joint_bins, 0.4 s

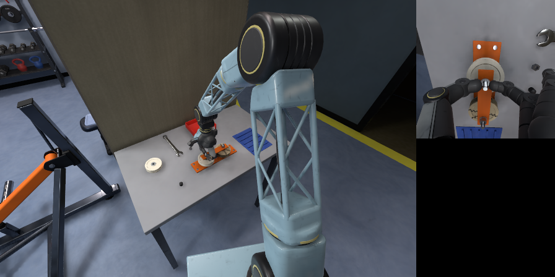R joints -1 31 12 112 -10 38 -7, 652 105 63, 0 0 -100, 91 42 0, 12, tips 0 -19 158, 30 119 162, 0 16 160, -30 118 163. Torso joints 482. Camera 22 191 788, 72 -11 -69, -15 -99 0

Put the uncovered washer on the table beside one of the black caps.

128 127 128 128 128 129 128 0 128 128 128 128 120 133 128 128 128 128 121 133 128
